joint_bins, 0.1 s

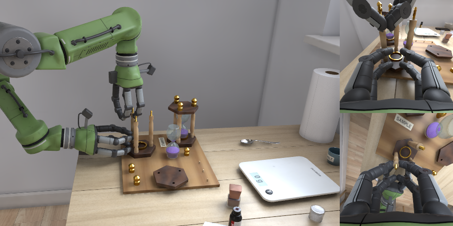R joints -40 0 68 33 137 124 -121, 441 109 126, 0 0 -100, 47 -88 0, 9, tips 18 -13 146, 18 12 147, -18 6 146, -18 -6 146. L joints -51 -30 17 80 68 66 4, 437 85 49, 98 11 -17, 11 -99 1, 13, tips 18 15 146, 18 -15 146, -18 -15 146, -18 15 147. Torso joints 725. Base. Camera 414 -733 506, 16 90 -41, 99 -16 4

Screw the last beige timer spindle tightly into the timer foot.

128 128 128 129 128 128 131 0 128 128 128 128 127 128 128 127 127 128 129 127 128 128 128 128 128 128 128 28 128 128 128 128 128 128 128 128 128 128 128 128 128 128 128 128
